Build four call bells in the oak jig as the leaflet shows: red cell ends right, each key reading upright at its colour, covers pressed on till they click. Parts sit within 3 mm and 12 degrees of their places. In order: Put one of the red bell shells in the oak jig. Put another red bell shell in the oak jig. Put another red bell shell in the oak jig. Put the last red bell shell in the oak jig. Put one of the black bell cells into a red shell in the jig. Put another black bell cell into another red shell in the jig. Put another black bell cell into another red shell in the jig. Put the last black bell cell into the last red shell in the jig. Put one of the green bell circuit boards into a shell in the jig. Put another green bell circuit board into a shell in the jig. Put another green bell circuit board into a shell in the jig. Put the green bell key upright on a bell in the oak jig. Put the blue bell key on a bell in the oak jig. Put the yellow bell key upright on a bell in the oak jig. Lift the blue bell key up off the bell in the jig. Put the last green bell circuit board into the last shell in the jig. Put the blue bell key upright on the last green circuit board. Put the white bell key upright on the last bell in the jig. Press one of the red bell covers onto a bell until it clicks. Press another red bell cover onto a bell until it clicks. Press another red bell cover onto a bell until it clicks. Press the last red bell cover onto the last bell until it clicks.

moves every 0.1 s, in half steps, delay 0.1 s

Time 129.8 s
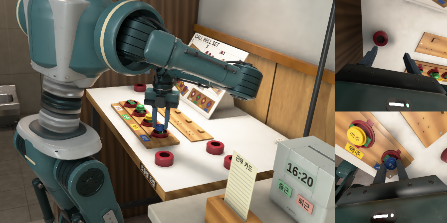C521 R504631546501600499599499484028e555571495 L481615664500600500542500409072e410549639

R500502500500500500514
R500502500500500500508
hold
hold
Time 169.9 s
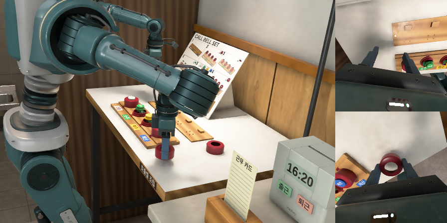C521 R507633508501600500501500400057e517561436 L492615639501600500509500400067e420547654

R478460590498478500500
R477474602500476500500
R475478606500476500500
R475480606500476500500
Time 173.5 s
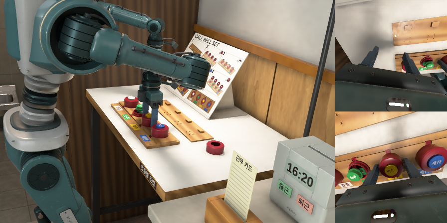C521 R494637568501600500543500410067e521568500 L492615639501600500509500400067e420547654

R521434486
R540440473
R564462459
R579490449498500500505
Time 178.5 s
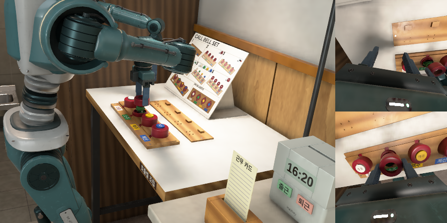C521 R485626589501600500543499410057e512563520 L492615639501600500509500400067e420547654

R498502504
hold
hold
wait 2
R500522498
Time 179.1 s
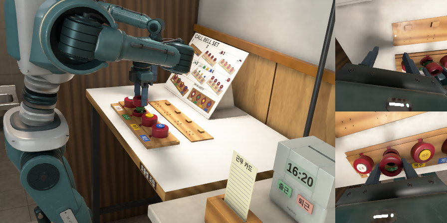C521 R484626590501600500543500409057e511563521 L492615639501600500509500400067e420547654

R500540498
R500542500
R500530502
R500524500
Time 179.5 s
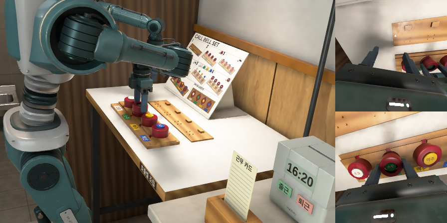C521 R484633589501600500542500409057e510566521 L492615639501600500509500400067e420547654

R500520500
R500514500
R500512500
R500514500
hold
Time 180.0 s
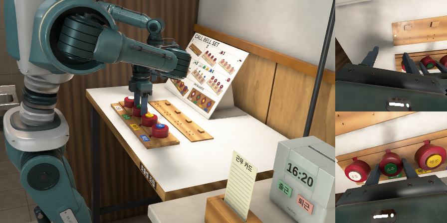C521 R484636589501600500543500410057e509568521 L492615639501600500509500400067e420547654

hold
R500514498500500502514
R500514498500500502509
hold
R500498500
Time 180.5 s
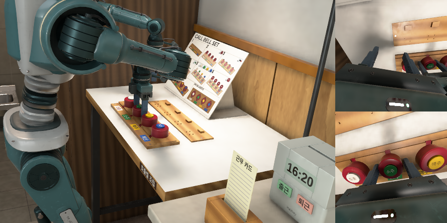C521 R484638589501600500543500410066e509569521 L492615639501600500509500400067e420547654

hold
hold
hold
R500476500 L494478497500500500533
R500452500 L488456495
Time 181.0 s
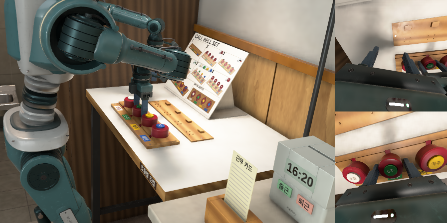C521 R484638589501600500543500410066e509569521 L492615639501600500509500400067e420547654

R498430500 L483434492
R496414498 L479428490
R490406495 L479446490
R486408495500500500533 L479472490
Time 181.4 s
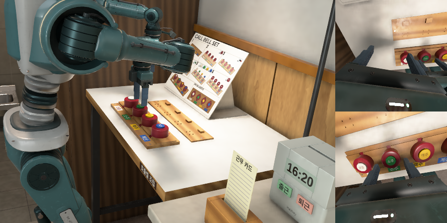C521 R484623589501600500543500409066e512562521 L489602637501600500509500400096e415543655

R485410493 L485492493
R483418492 L492500495
R481444490
R481472490498500500500 L500502500
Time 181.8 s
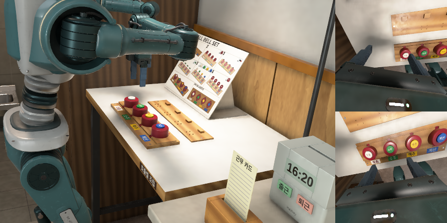C521 R480603588501600501542501409087e514552521 L485599636501600500509500400100e413542655

R487490493
R492500497
hold
hold
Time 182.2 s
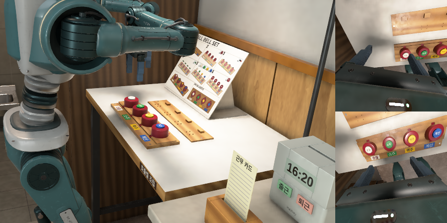C521 R477600586501600500542500409099e513550522 L485599636501600500509500400100e413542655

hold
hold
hold
hold
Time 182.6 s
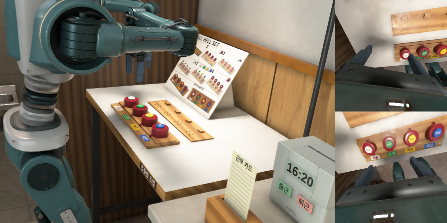C521 R477600586501600500542500409099e513550522 L485599636501600500509500400100e413542655

hold
hold
hold
hold
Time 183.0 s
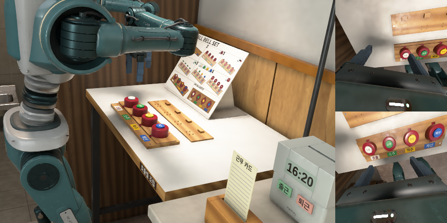C521 R477600586501600500542500409099e513550522 L485599636501600500509500400100e413542655

done
